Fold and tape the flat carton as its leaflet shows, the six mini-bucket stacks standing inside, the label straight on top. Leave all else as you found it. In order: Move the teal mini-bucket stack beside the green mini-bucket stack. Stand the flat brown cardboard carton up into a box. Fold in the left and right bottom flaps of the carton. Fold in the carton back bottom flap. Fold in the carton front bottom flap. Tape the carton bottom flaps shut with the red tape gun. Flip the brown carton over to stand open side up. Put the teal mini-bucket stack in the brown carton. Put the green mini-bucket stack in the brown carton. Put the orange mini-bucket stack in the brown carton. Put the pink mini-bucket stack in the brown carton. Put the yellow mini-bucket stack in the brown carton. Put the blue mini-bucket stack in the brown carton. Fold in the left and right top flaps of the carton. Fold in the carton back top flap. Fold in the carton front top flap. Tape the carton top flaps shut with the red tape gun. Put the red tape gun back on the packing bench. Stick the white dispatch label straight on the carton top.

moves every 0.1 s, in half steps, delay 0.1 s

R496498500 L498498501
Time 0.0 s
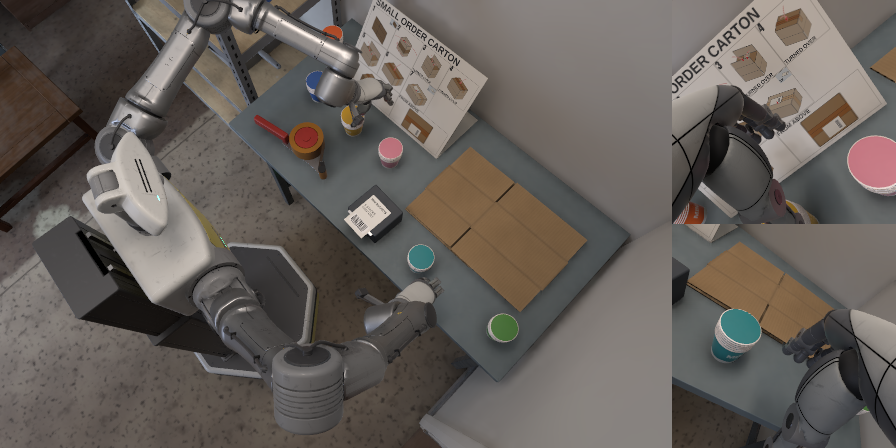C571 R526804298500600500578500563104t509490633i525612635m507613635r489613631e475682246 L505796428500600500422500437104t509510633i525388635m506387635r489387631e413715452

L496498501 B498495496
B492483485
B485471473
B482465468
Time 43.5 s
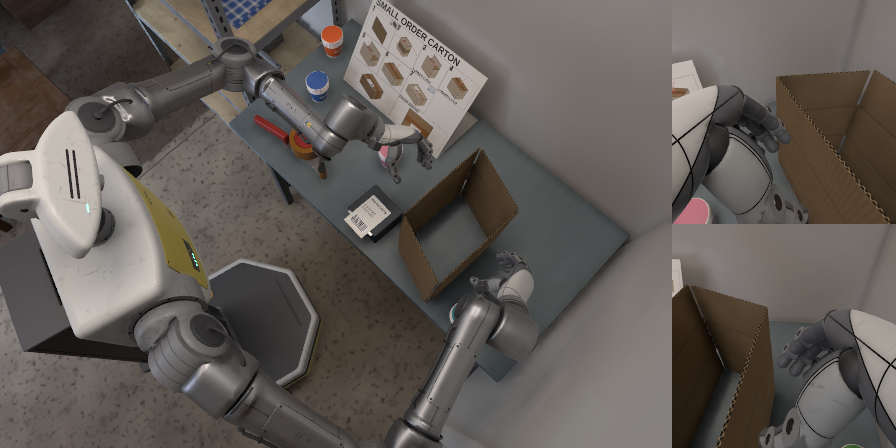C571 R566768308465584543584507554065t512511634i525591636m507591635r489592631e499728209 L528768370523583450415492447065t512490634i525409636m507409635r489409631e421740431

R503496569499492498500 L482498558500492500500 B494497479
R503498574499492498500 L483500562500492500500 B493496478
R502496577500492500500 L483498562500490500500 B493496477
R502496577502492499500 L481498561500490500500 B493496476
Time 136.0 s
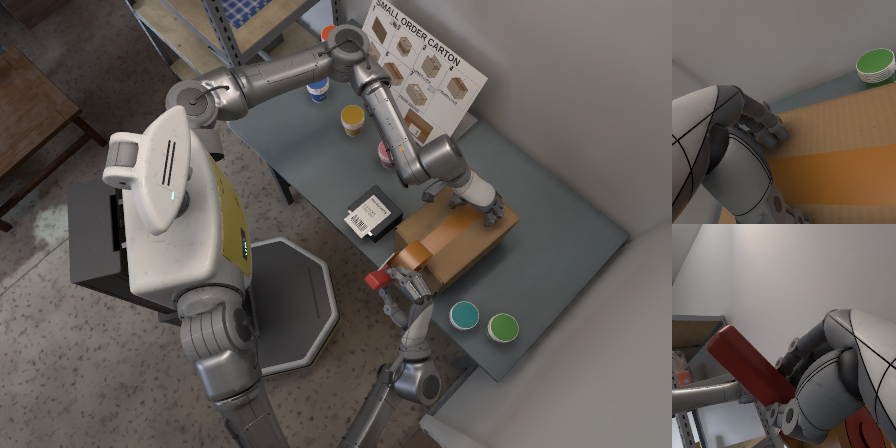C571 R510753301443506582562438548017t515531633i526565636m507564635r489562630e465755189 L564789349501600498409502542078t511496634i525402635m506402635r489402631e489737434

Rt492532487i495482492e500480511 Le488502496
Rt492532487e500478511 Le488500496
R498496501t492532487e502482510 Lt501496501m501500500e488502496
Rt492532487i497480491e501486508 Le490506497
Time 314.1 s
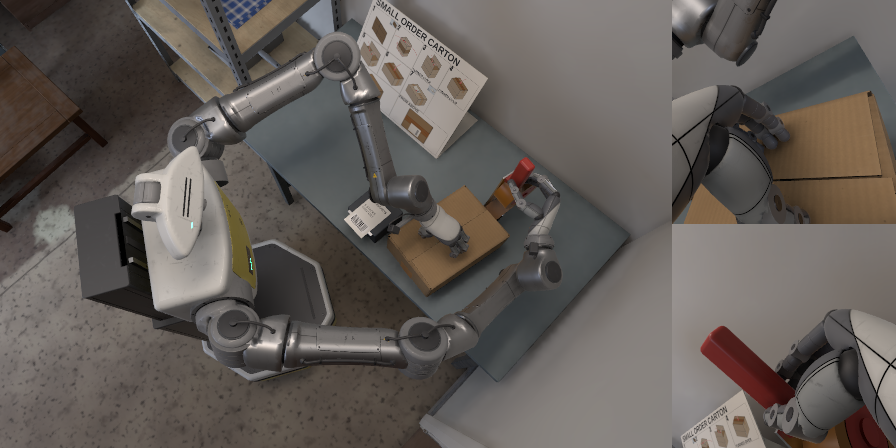C571 R593774364448508585583482553017t515530635i523563636m506562634r489559629e524761265 L547811336502600499413502549073t511493634i525405636m506404635r489404631e485723420

Rt499534487
Rt500534487i493482492
Rt500536487i490487494 Lt500498500
Rt500536487i491485493
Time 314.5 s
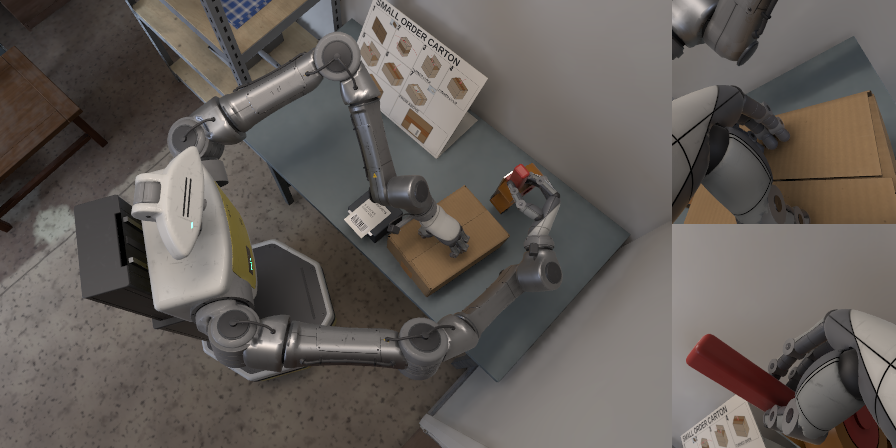C571 R593774364448508585583483553016t515528635i529559635m506561635r489561630e524761265 L547811336502600499413502549073t511494634i525405636m506404635r489404631e485723420

R495496498t500536487i494481491
R489496494495502498500t500534487i496478489
R481498490490502497500t500534487
R473496485493500498500t500534487i496478490
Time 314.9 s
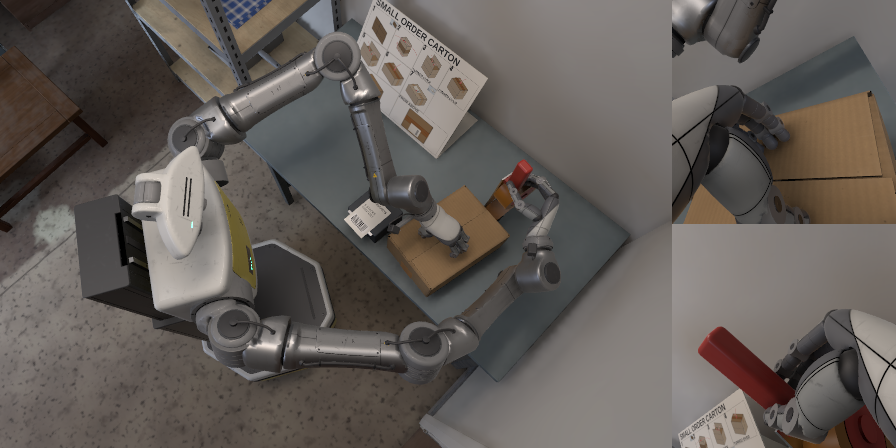C571 R592774363448511585583483553017t515529634i524562635m506562635r489560629e524760262 L547811336502600499413502549073t511494634i525405636m506404635r489404631e485723420

R468496483494500502500t500534487m500496498
R473498485493500509500t500534488
R481500490491500514500t500534488 Lt500498501m501498501
R487498494490500519500t500534487i499480491
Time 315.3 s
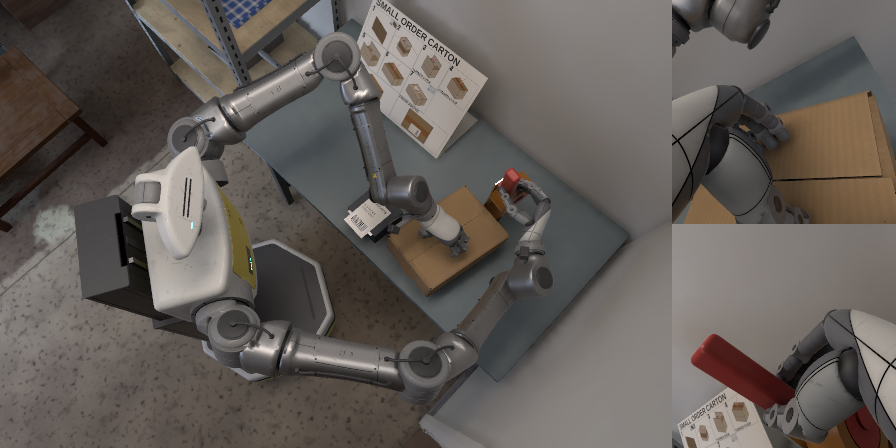C571 R587774360448513585584489553017t515529635i522560635m506563635r489563630e523757253 L547811336502600499413502549073t511494634i525405636m506404635r489404631e485723420

R492498495488500520500t500535487i499481492 L497512503
R490496495486498520500t500536487i500482492
R490498497486498520500t500535487i500483492m500494497r500490496
R492496497489500517500t500535487i499484493 Lm500497500
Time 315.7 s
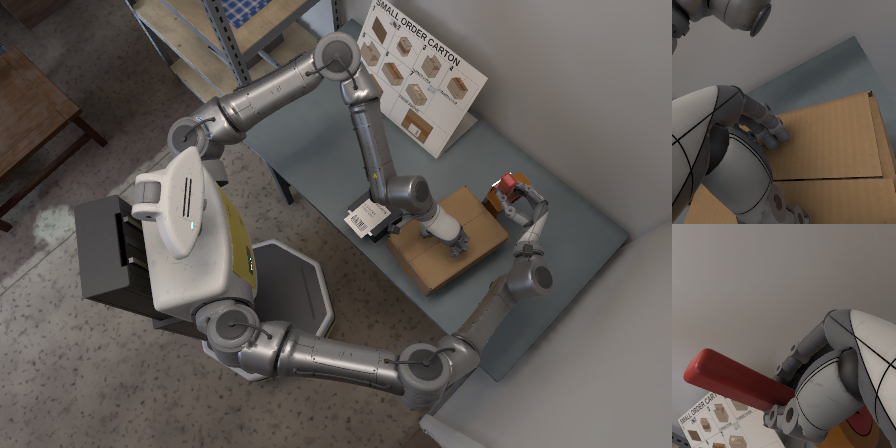C571 R585774359446513583584503554017t515528635i526558634m506564636r489567632e523751251 L547811336502600499413502549073t511494634i525405636m507405636r489404631e485723420

R493498498492500512500t500536487i495488495 L497510503
R493496498495500508500t501536487m499493497 Lt500499500
R494496500t501536487r499488495
R493492498497500503500t501536487i497487494m499492497
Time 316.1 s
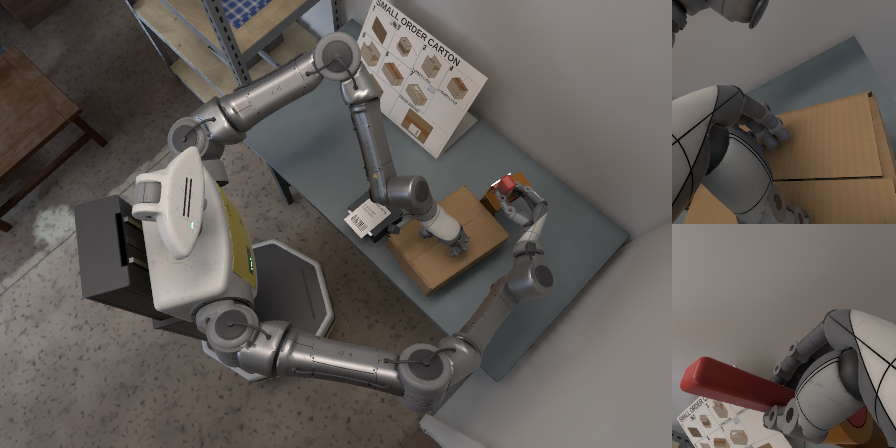C571 R585774359446513583584509553018t515527635i524558634m506564636r490569632e523748250 L547811336502600499413502549073t511494634i525405636m507404635r489404631e485722420

R490488497499500503500t501536487i498487494
R487482494500500500500t501536487
R484478493502500499500t501536487
R486476492502498499500t501536487
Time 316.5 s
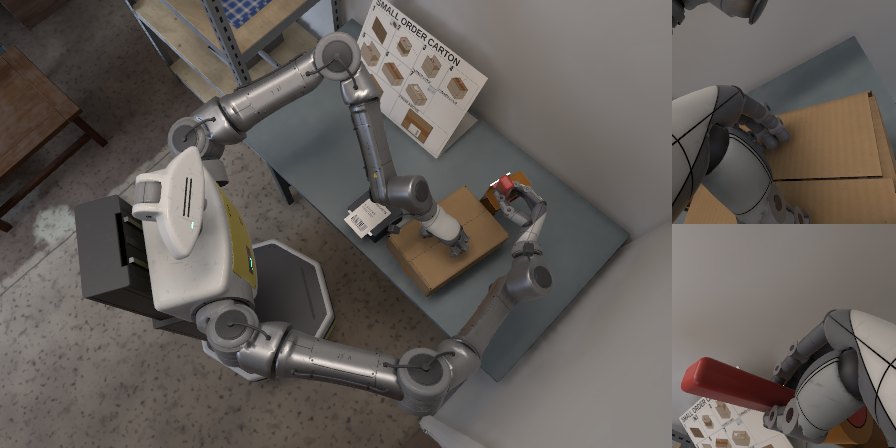C571 R583772358446513583584506553018t515527635i525558634m506564636r489569632e522747248 L547811336502600499413502549073t511494634i525405636m507404635r489404631e484722420

R485478495501498497500t501536487i498488495
R485476495503500497500t501536487r500487494
R484478493503500497500t501536487
R487482494501500497500t501536487r500488495 Lt500499500
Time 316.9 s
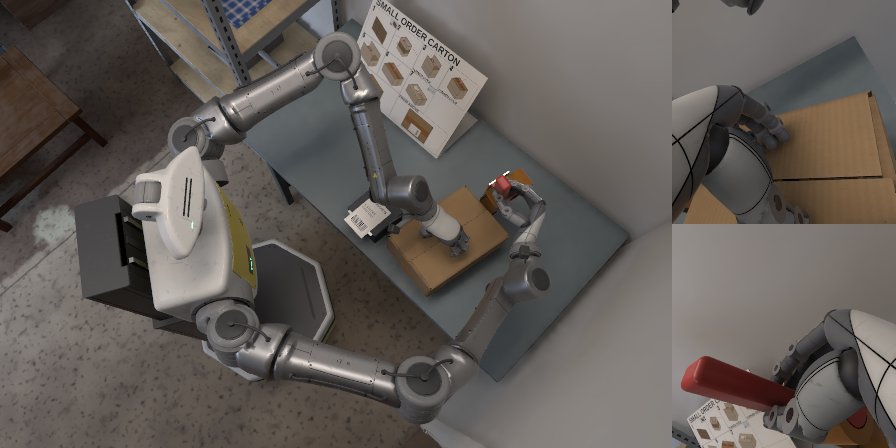C571 R581767356447513584585501553018t515527635i526558634m506564636r490568631e521747244 L547811336502600499413502549073t511494634i525405636m507404635r489404631e484723420

R490486497t501536487i497489495r499489495
R495492498t502536487
Rt502536487
Rt502536487r499489496 Lm500498501
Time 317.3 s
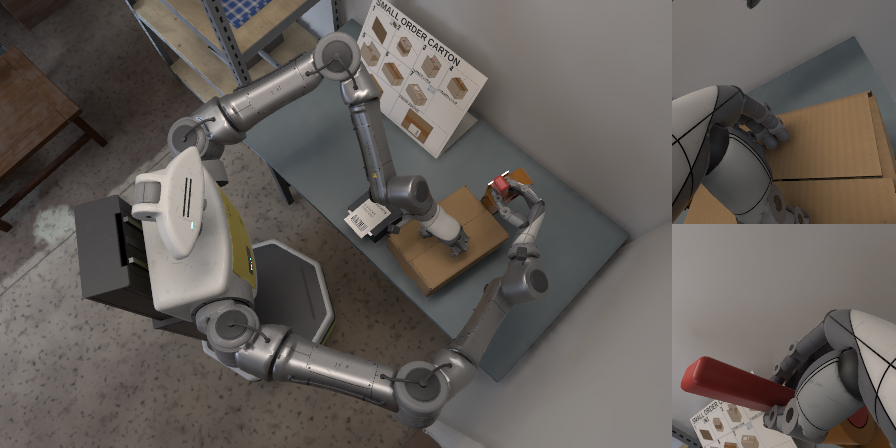C571 R580766356447513584584498553018t515527635i525558634m506564636r490569631e521746242 L547811336502600499413502549073t511494634i525405636m507404635r489404631e484723420

Rt502536487
R494496500498500501500t502536487
R492490501496500495500t502536487
R489484500496500491500t502536486
R486482497501500487500t502536487r500489495
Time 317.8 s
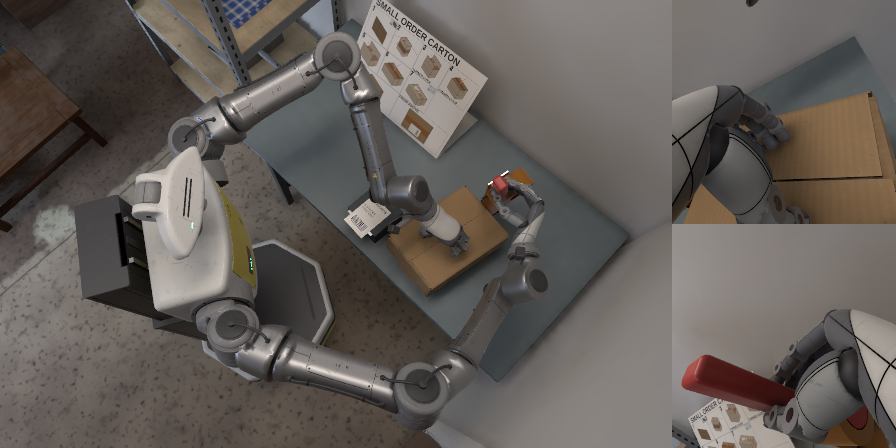C571 R579765356448516584584496553018t515528635i525558634m506564636r489569631e520746242 L547811336502600498413502549073t511494634i525405636m506405635r489404631e484723420

R483486494507500484500t502536487
R481488490509500486500t502535487m500491496
R478490487509500486500t502535487r499491496
R473492485509500484500t502535487r499492497
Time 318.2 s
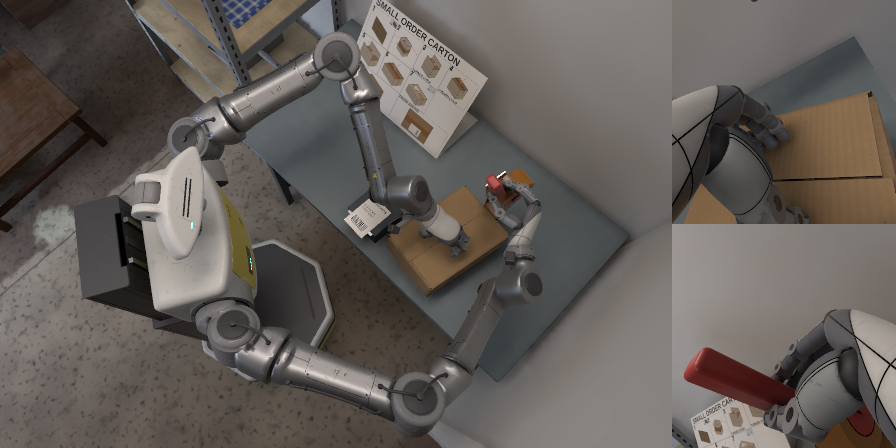C571 R576762354450517585583483553017t515529635i525559635m506564635r490567629e519749238 L547811336502600498413503549073t511494634i525405636m506404635r489404631e484723420

R468494483511500483500t502535487i497487494
R467498481511498485500t502535487
R468502483510498487500t502535487i497486494
R468504484506500489500t502534487
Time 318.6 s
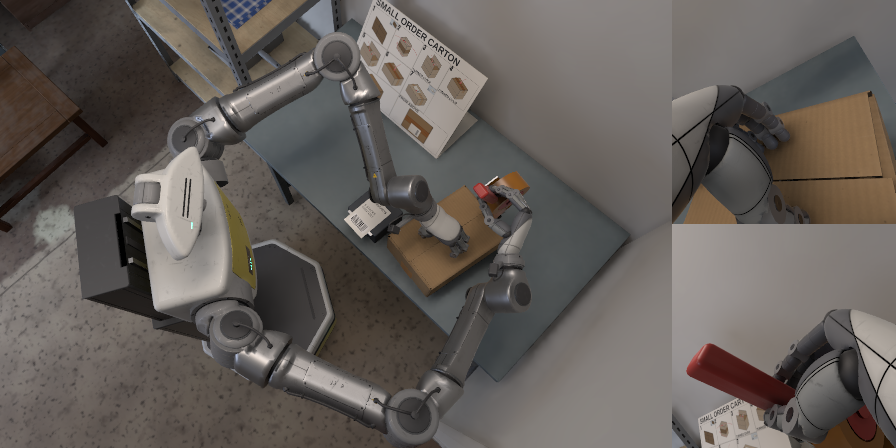C571 R570762350452516586580469551017t515529635i524560635m506564635r489566629e516755231 L547811336502600499413502549073t511494634i525405636m506404636r489404631e484723420

R468504483503500492500t502534487i498485494e486510475 Lm500498500
R466502483502498499500t502534488
R468500484t502534487
R476500488499500503500t502534487
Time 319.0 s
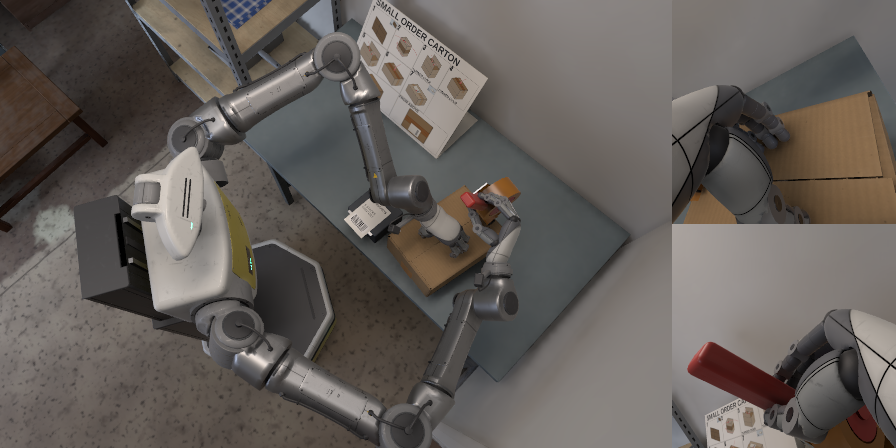C571 R563762346452516586579464550017t515529635i525560635m506564635r489566629e512759224 L547811336501600499413502549074t511494634i525405636m506403636r489404631e485722420

R481500490t502534487 L496504501t500501500i500498500m500497500r500498500
R483498494498498501500t502534487m499491496 L491490499t500502500
R481498495t502534487 L483476500i500498500
R480498493t502534487 L470464516m500501500
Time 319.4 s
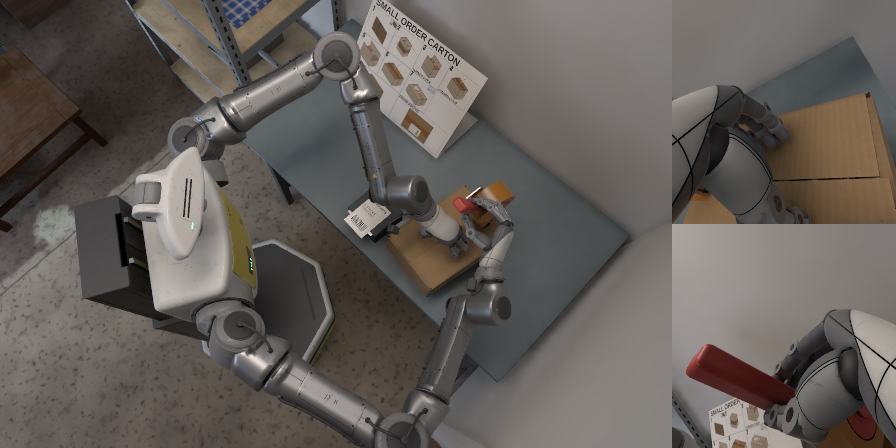C571 R560763344452516586579465551017t515529635i525560635m506564635r489566629e510759220 L546810335501600499413502549077t511494634i525403636m506401636r489402632e484722420

R483498494t503534487i498486494 L457466534
R489498498t503534487 L449478552e467482553
Rt503534487 L450490558e465488554
Rt503534487 L459494550e470494546
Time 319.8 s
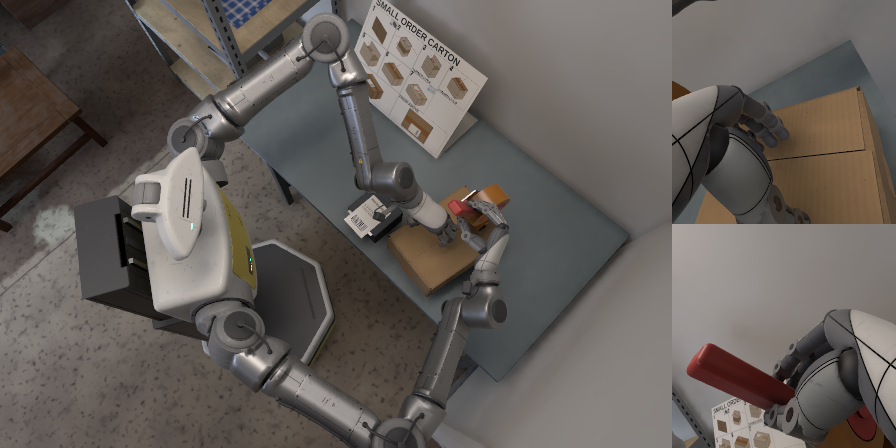C571 R558763342452516586579465551017t515529635i526560635m506564635r489566629e509759218 L537804343503600498413503549077t511495634i525403636m506402636r489402631e479718428

R496500500t503534487 L468496538e475492535
R485500495500500500500t503534487 L471496537
R474502489502500499500t503534487 L472496543
R462502480503500497500t503534487 L469494559
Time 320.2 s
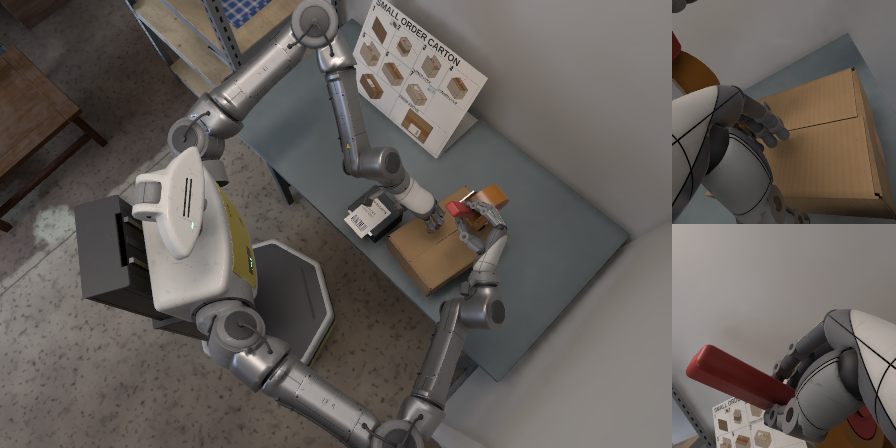C571 R556763341452516586579465551017t515529635i526560635m506564635r489566629e508759217 L531803352503600498413503549077t511495634i525403636m506402636r489402631e472716438

R454502475502500495500t503534487 L475494570
R449502474502500495500t503534487 L505492569
R451504474503500497500t503534487 L538492560e482480509
R454506470503500497500t503534487 L562494555e496476491
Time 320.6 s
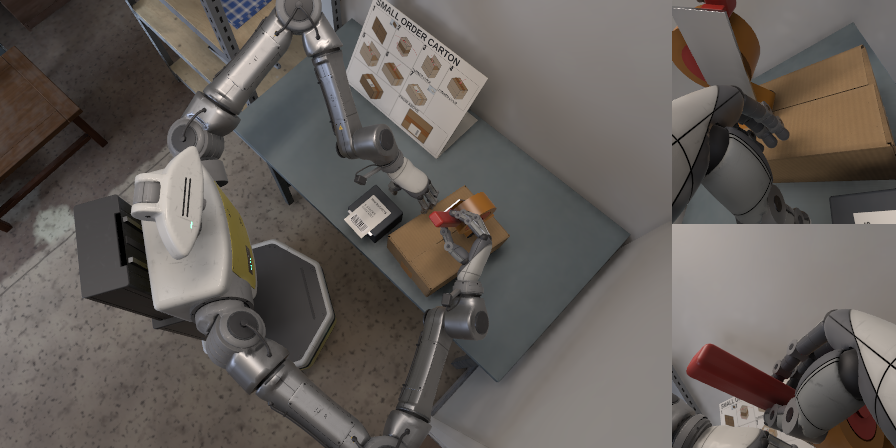C571 R547763336453516587578461549017t515529635i526560635m506564635r489566629e502762210 L529802366502600498413503549077t511495634i525403636m506402636r489402631e463715448

R454504470503498497500t503534487 L570494548e507478480
R451504472503498497500t503534487 L557492538e511482479
R449504474503498497500t503535487 L538492526e510488481
R451504474502498495500t503535488 L516496513e506496489
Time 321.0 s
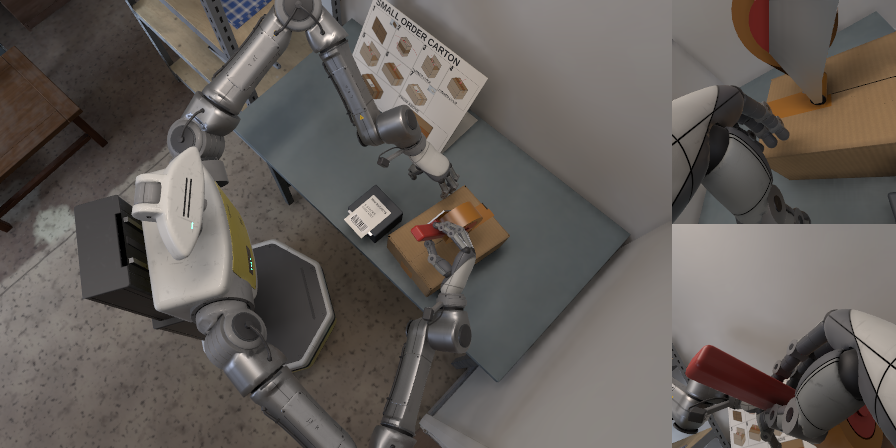C571 R537765329454516587576457548017t515529635i526559635m506564635r489567629e495765202 L543801375501600498413502549077t511495634i525403636m506402636r489402631e463710445

R451504474502498495500t503535487 L504498505e505500496
R451504472503500497500t503535487 Le504502499
R451504474503500497500t503535487
R451506474503498497500t503535487
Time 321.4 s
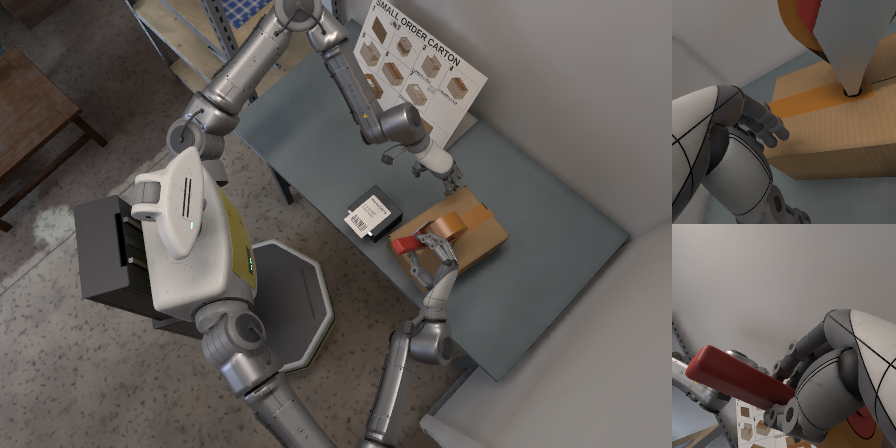C571 R527766323455515588575453547017t515529635i526559635m506564635r489567629e486767195 L544801376502600498413503549077t511495634i525403636m506402636r489402631e464709444

R454504475503498497500t503535487
R464504479t503535487
R472502487t503535487 L500500496
R476502494502498499500t504535487 L510502481
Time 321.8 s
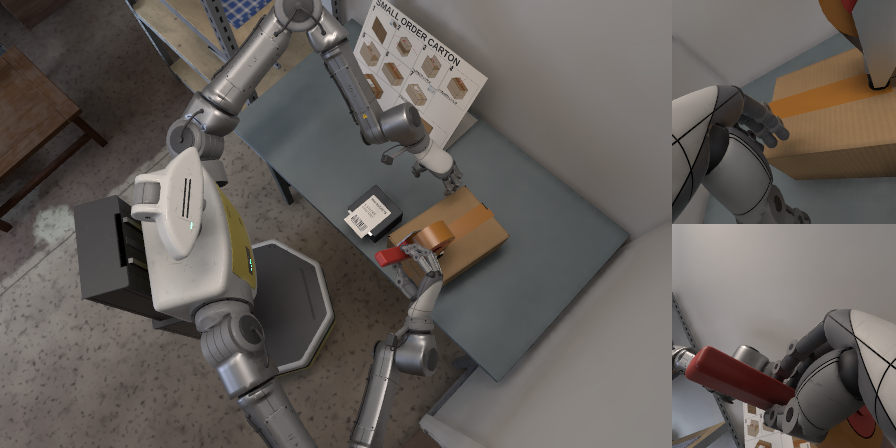C571 R519767318455515588573450546017t515529635i526559635m506564635r489567629e478767190 L544801376502600498413503549077t511495634i525403636m506402636r489402631e464710444

R478502493501498497500t504535487 L524502461
R474502489501500497500t504535487 L539504435
R470504484501500497500t504535487 L547504417497500499500e558514428
R468504483503500497500t504535487 L552506412e557514420
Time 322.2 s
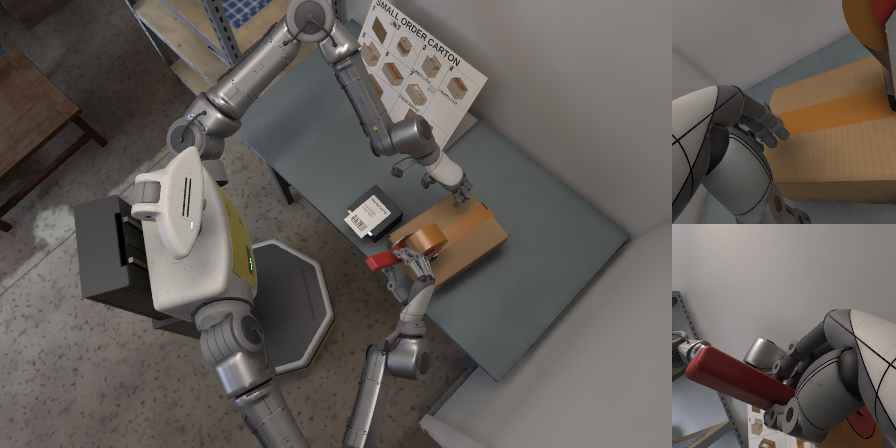C571 R515768316455515588572447545017t515529635i526559635m506564635r489567629e475767188 L551802365501600498413502549077t511495634i525403636m506402636r489402631e470711437

R468502483503500497500t504535487 L549508417e553520420
R468502483503500497500t504535487 L542522430e547534433
R469504486503498497500t504535487 L531534447e539544451
R475502490501498497500t504535487 L515542473e526550479
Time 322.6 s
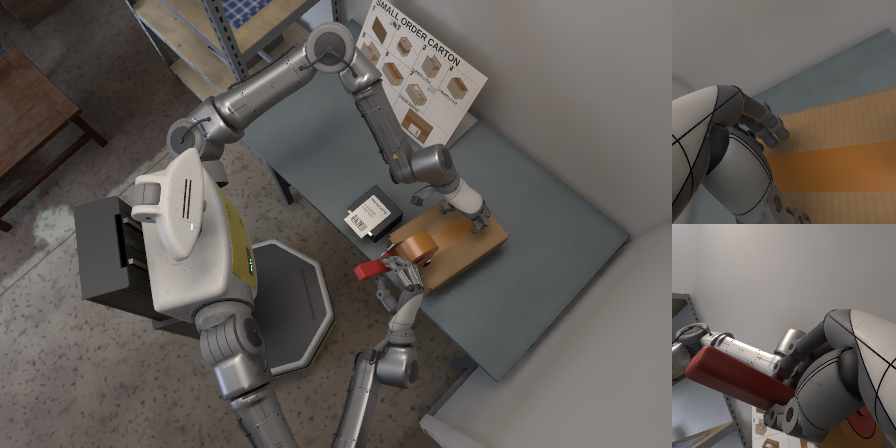C571 R508769311456514589570444544017t515529635i526559635m506564635r489567629e469766184 L561806349501600497413502549077t511495634i525403636m506402636r489402631e481714420

R483500494t504535487 L503542492e517552500
R489498498500500500500t504535487m500490495 L497526503e508534505
Rt504535487 Le503516503
Rt504535487
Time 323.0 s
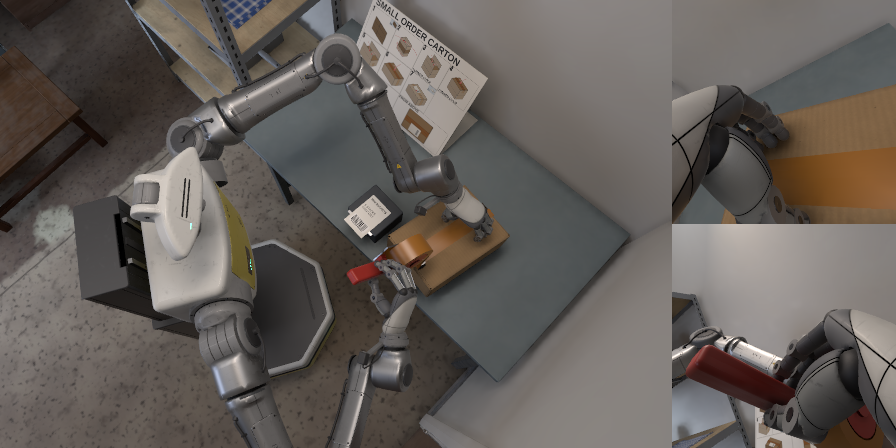C571 R505769310456514589569442544017t515529635i526559635m506564635r489566629e466765183 L563811346501600498413502549077t511495634i525403636m506402636r489402631e485720417

Rt504535487
Rt504535487 L499514503497500497500
Rt504535487 Lt500501501
R500500504t504535487
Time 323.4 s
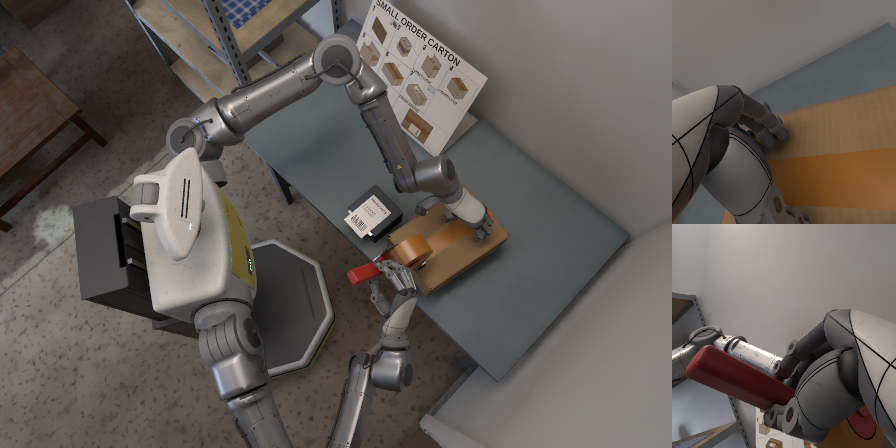C571 R505769310456514589569442544017t515529635i526559635m506564635r489566629e466765183 L563811346501600497413502549077t511496633i525403636m506402636r489402631e485720417

Rt504535487
Rt504535487
Rt505535487r500493498
Rt505535487
Rt505535487
R496500500500498504500t505535487
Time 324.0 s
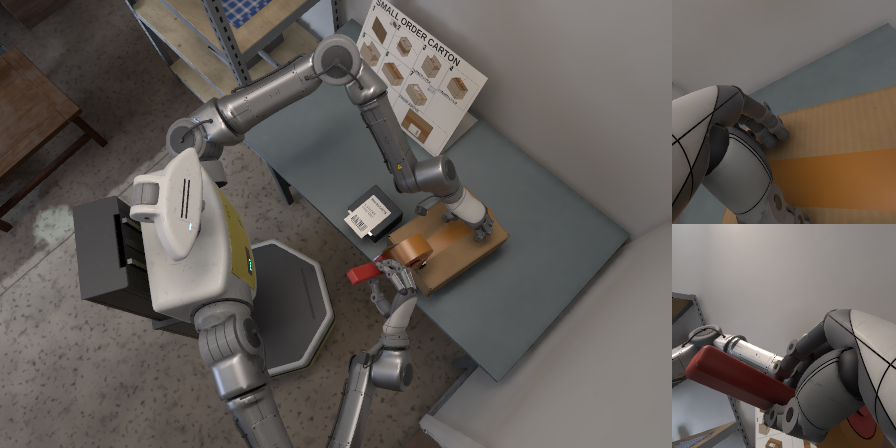C571 R505769310456514589569442544017t515529635i526559635m506564635r489567629e466766183 L563811346501600498413502549077t511496634i525403636m506402636r489402631e485720416

R492500497502496506500t505535486
R490500495502496506500t505535487
R487500494t505535487
R483504494502498499500t505535487
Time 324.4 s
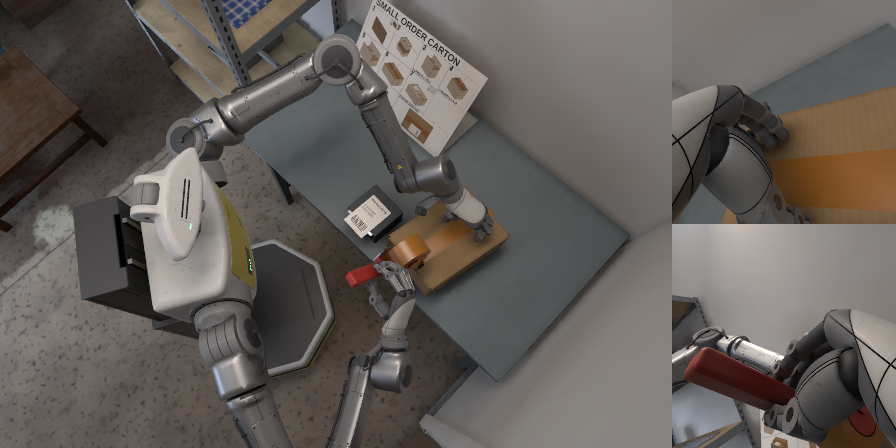C571 R504770309453512588569443544017t515529635i526559635m506564635r489567630e466765183 L563811346501600498413502549078t511496634i525403636m506402636r489402631e485719416

R481512495505500492500t505535487 Lt500500499
R475522490509500486500t505535487
R468532483515500477500t505535487
R462540480518498474500t505535487
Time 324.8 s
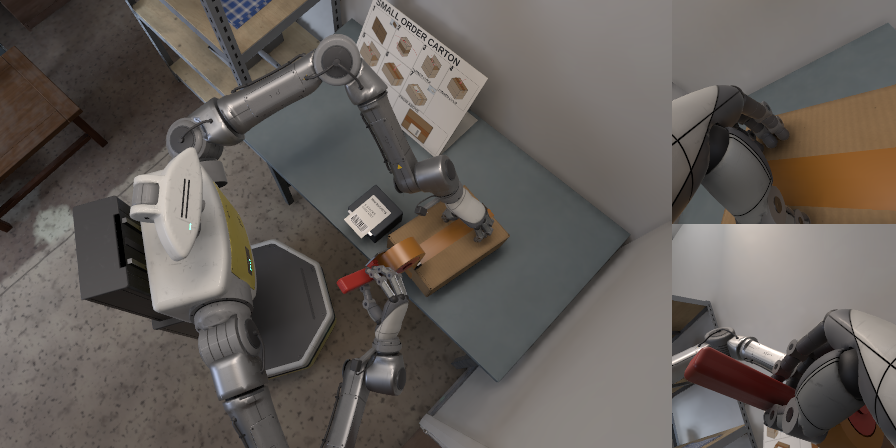C571 R499773306455511588564435541017t515529635i526559635m506564635r489567630e463767182 L563811346501600498413502549078t511496633i525403636m506402635r489402631e485720416

R462546480518498474500t505535487
R467550481517498472500t505535487 Lt500500501
R468552484517498472500t505535487 Lm500501500
R471552486518498474500t506535487
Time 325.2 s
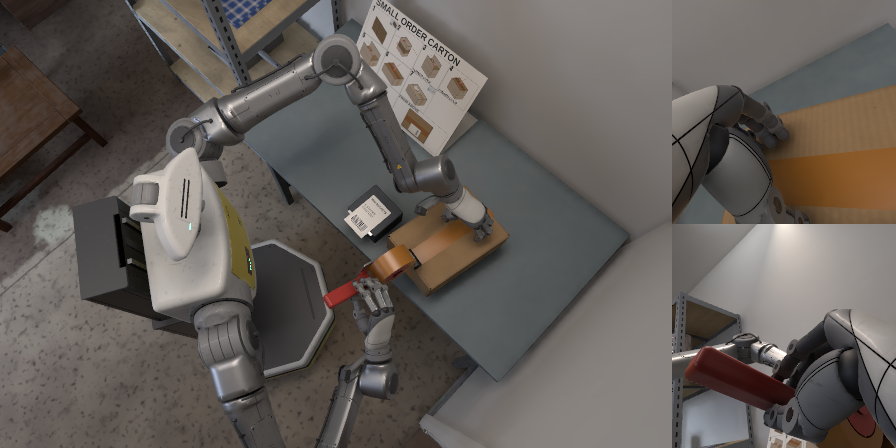C571 R492783302457508590548418531017t515529635i526559635m506564635r489567630e458776182 L563811346501600497413502549078t511496633i525403636m506402636r489402631e485720417

R473554487518498474500t506535487
R477558490517498472500t506535487m499489495
R479558491517498472500t506535487 Lt500499500
R484550493514498475500t506535487i496487495
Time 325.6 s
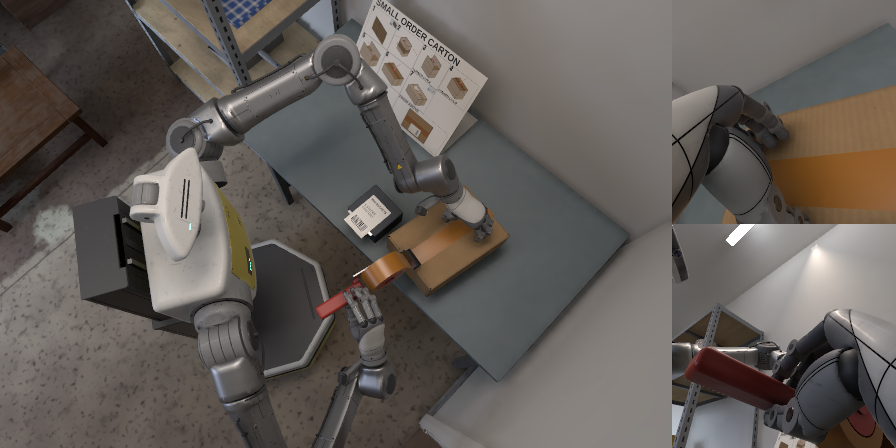C571 R487795299458505591529406518017t515529635i526559635m506564635r489567630e456788185 L563811346501600498413502549077t511496634i525403636m506403636r489402631e485720416

R490538497510498481500
R493532498508498486500
R493530498508498488500
R490536497509500486500t506536486m501490495r501492497 Lt500499501m500499500
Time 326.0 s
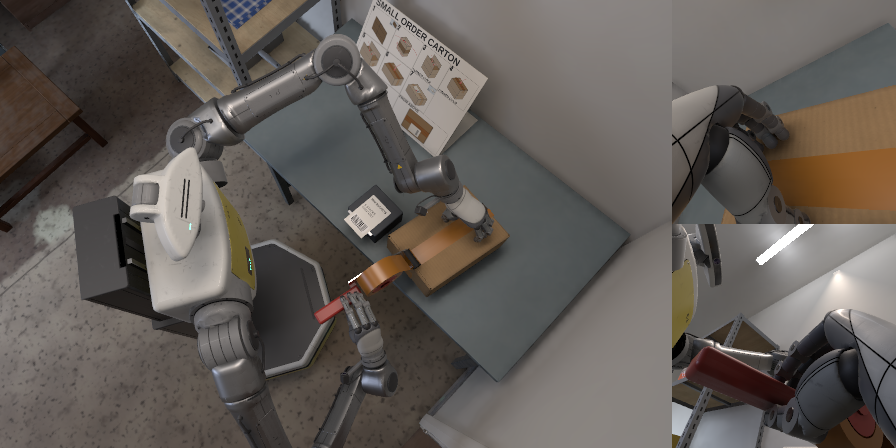C571 R485804297458502591515402510017t515529635i524560635m505564635r489567630e455797189 L563811346501600498413502549077t511496634i525403636m506403636r489402631e485720416

R488548496512500480500t506536486
R486556497513498478500t506535487
R489556498512498480500t506535487m499489495r500493497
R493554498511500483500t506536487
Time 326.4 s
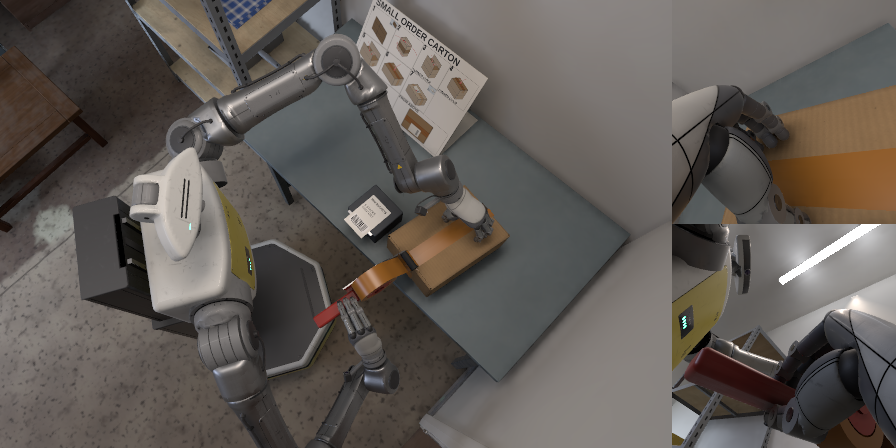C571 R482814296458500591500400500017t515529635i524560635m507564635r490567629e455805194 L563811346501600498413502549077t511496634i525403636m506402635r489402631e485720416

R498550501511500483500t506536487
R501548502507498484500
R501546504506498487500 Lt500499500
R501542504503500492500
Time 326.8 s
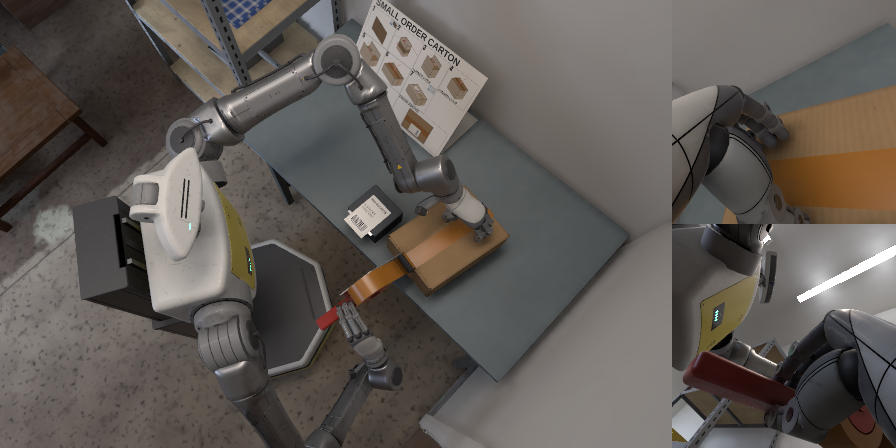C571 R482825295458497591487401491017t515528635i524559635m506564635r490567629e456813200 L563811346501600498413502549077t511496634i525403636m506402635r489402631e485720416

R501538504500500496500
R501534504499500498500t506537486i499489495r499493498
R501534504499500498500 L497514503
R504532505499500498500
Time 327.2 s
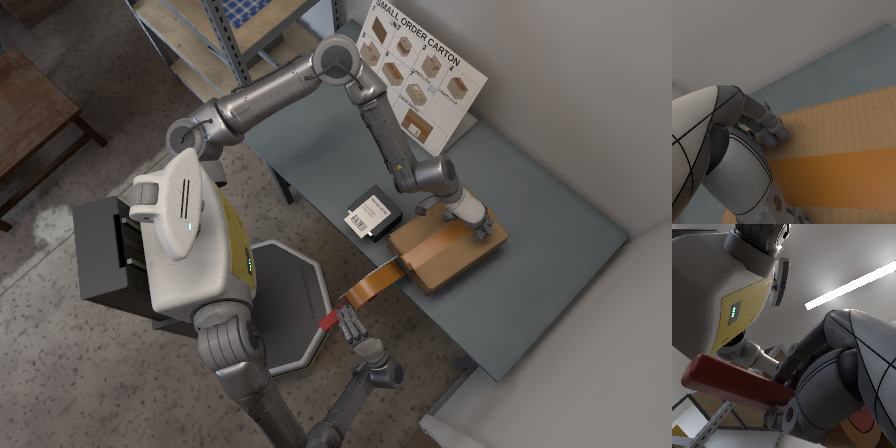C571 R481834295458496591482402488017t515528635i525559635m506564635r490567629e456818205 L563811346501600498413502549077t511496634i525403636m506402635r489402631e485720416

R504532505499500498500
R504526505499500498500
R502518506
R504510505500500500500
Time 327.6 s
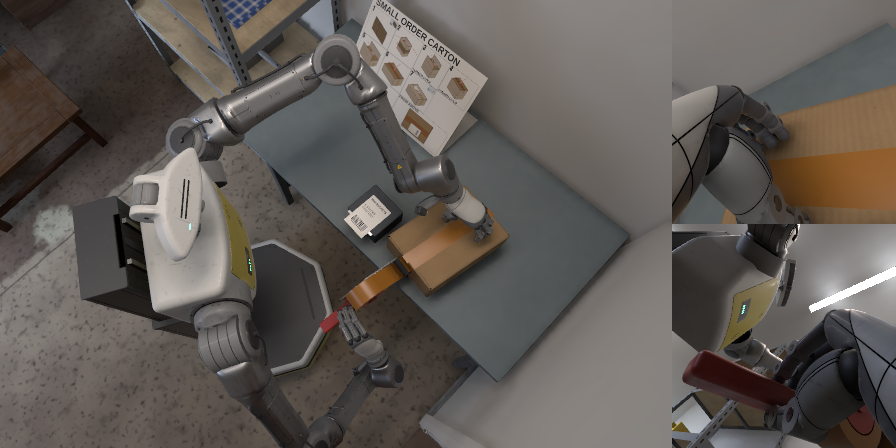C571 R481840295458496591480403487017t515528635i525559635m505564635r490567629e457822209 L563811346501600498413502549077t511496634i525403636m506402635r489402631e485720416

hold
hold
hold
R499466498501500497500
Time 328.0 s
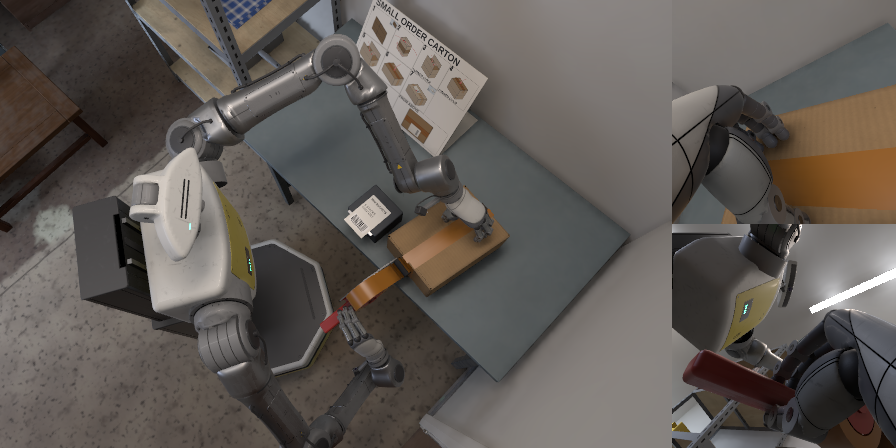C571 R481842295458496590480403486017t515528635i525559635m505564635r490567629e457823210 L563811346501600498413502549077t511496634i525403636m506402635r489402631e485720416

R495436491502500495500
R495420491498502501500
R495418498493502509500i497486495r500494498
R500416500488500520500e497450454
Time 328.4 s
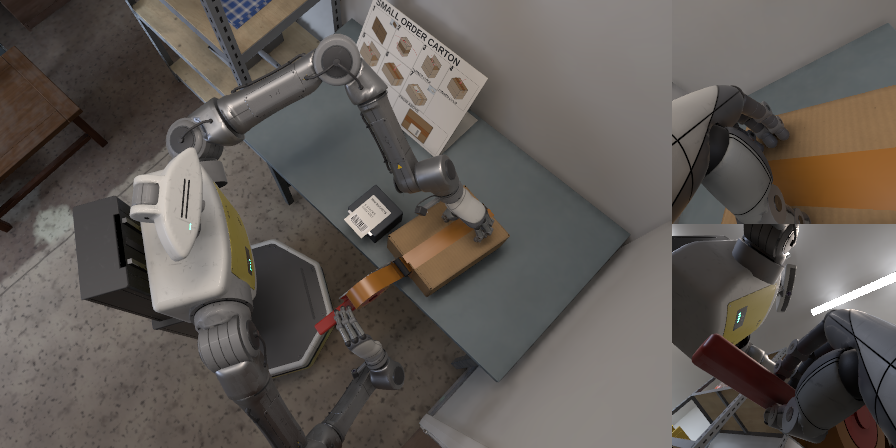C571 R480830294458497591479403487016t515530634i525562635m505563635r489564629e456817204 L563811346501600498413502549077t511496634i525403636m506402635r489402631e485720416

R506420504487500527500t506534487i497483493e499448458
R512422508484502530500
R515424511484502530500i498480492
R518426512483502528500
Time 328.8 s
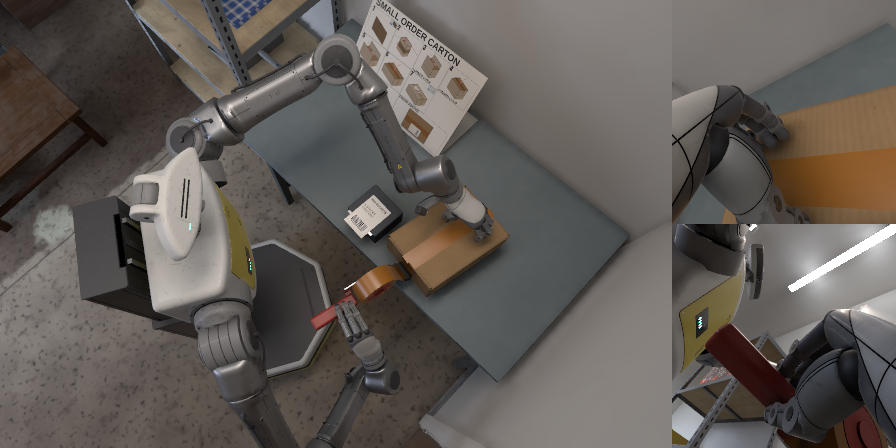C571 R482814295458500591499400500016t515531634i524564636m505562635r489561628e455806195 L563811346501600498413502549077t511496634i525403636m506402635r489402631e485720416

R521426515483502528500
R526426518483502528500
R529430521485500527500
R535434523485500527500t506533487i496478491r500499500
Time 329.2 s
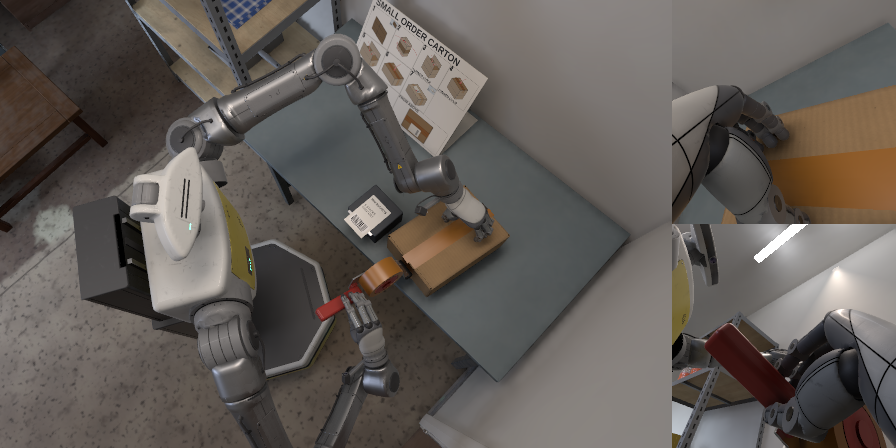C571 R487799298457504590521403514016t515531634i526564636m505562635r489561628e456795188 L563811346501600498413502549077t511496634i525403636m506402635r489402631e485720416

R538438526485502527500
R541442529483502528500
R544446530483502528500
R546450531484502525500
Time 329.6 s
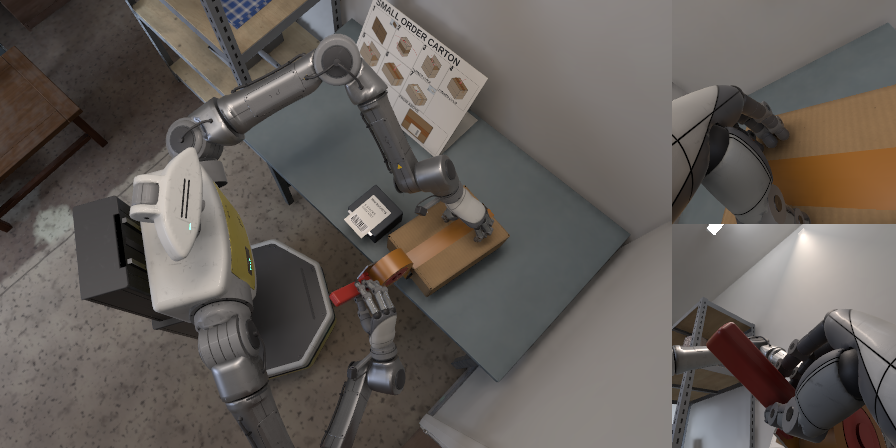C571 R495788303456507589541413527016t515531634i525564637m505562635r489561628e461786186 L563811346501600498413502549077t511496634i525403636m506402635r489402631e485720416

R549454533484502525500
R552458534484502525500
R550462534484502525500t507534487i496477490m501491495r499502502
R542472531486502520500
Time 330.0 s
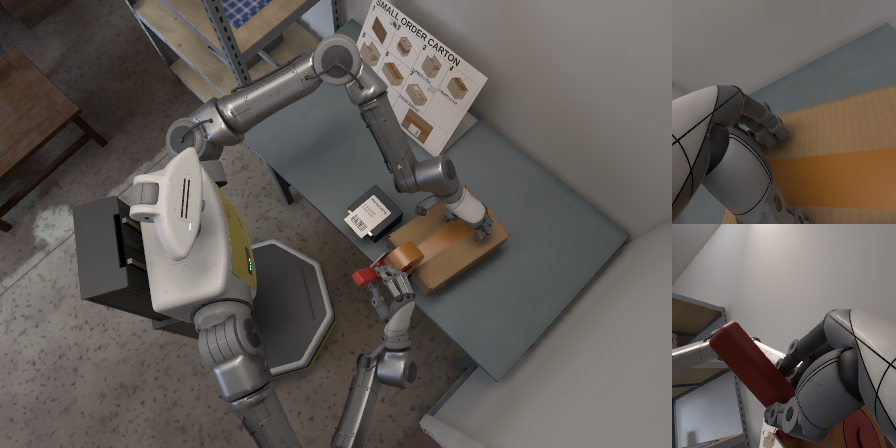C571 R506779310454510588558428538016t515531634i525565637m505562634r489561628e468780187 L563811346501600498413502549077t511496634i525403636m506402635r489402631e485720416

R528480517491502514500
R491484478495502508500r500499500
R458484446497502503500
R460486458498500501500 Lt500499500
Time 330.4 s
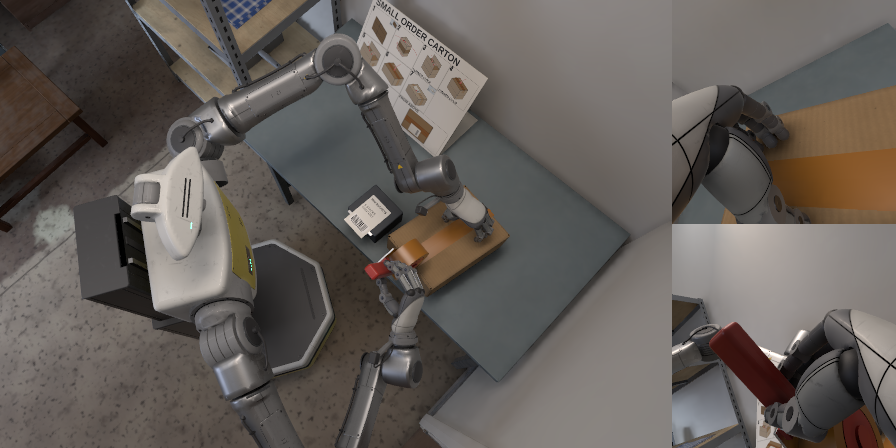C571 R508776309454511588566439543016t515531634i523565636m506562634r488562630e470773186 L563811346501600498413502549078t511496634i525403636m506402635r489402631e485719416

R482492486
Lm500501500
hold
R498498501
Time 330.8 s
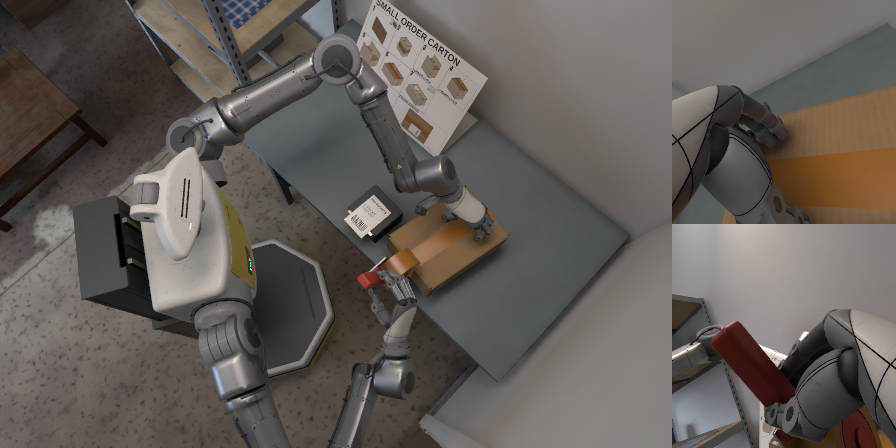C571 R505775305453512588567440543016t515531634i523565636m506562634r489561630e465766182 L563811346501600497413502549077t511496634i525403636m506402635r489402631e485720417

R498498501503500497500
Re503500503 Le506528515
Rt506533487r500499500e504492505 L497516503e506526517
R498500501e504490505 Le508528516
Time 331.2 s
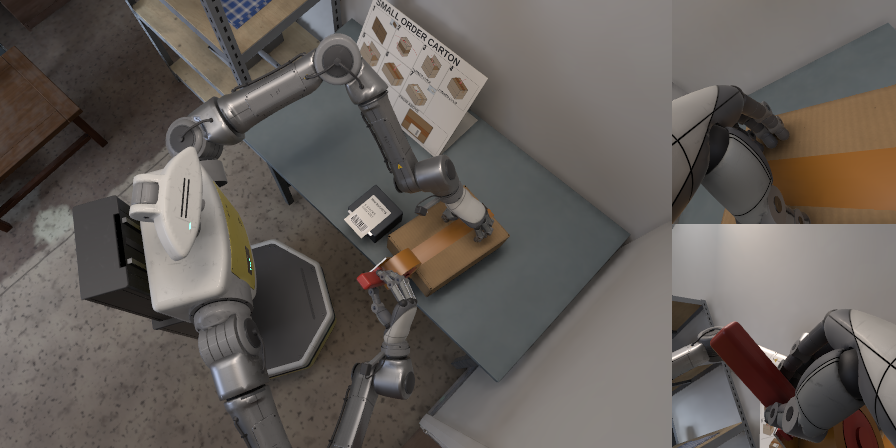C571 R505774305454511588566439543016t515531634i523565636m506562634r489561630e465766182 L563811346501600498413502549077t511496633i525403636m506403635r489402631e485720417

Re502492506 Le506528517
R499500503e502490506 Le507528519
Rt505533487r500499500e503488507 Le507528519
Rt505533487e503486507 Lt500498501m500499500e506528517
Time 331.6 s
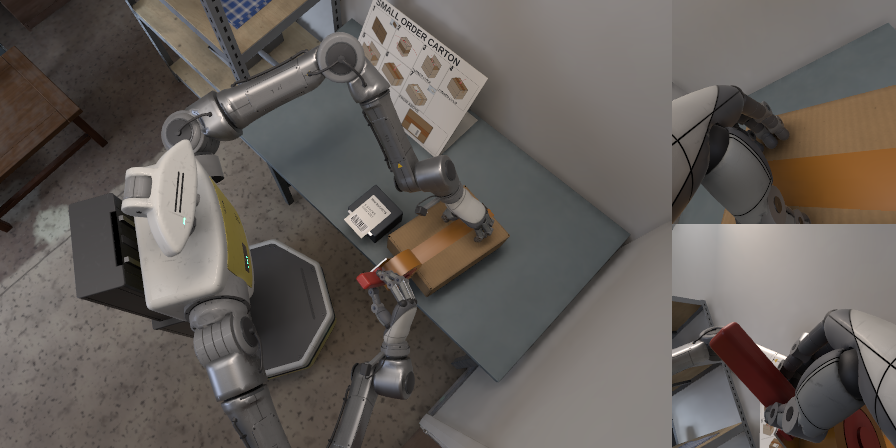C571 R505775305454511588566439543016t515531634i523565636m506562634r489561630e465764183 L563811346501600498413502549078t511496633i525403636m506403635r489402631e487719417

Rt505533487e503486507 Le506528515
Rt505533487r500498500e503486507 Le503528514
R499496503t505533487e502488506 Le501528515
Rt505533487e502488506 L495514504e501530515
